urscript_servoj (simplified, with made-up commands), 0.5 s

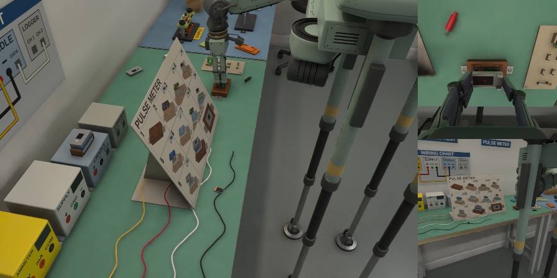R joints 99 105 -88 130 -73 88 -151, 503 -200 830, -12 0 -99, 0 -100 0, 60. Torso joints 602. Base. Camera 330 922 1550, 14 -72 -68, -98 -20 1
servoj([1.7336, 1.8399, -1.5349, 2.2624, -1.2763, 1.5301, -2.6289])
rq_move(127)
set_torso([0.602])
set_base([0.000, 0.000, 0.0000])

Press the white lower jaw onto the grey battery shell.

servoj([1.7297, 1.8245, -1.5666, 2.2728, -1.3094, 1.5127, -2.6195])
rq_move(154)
set_base([0.000, 0.000, -0.0002])
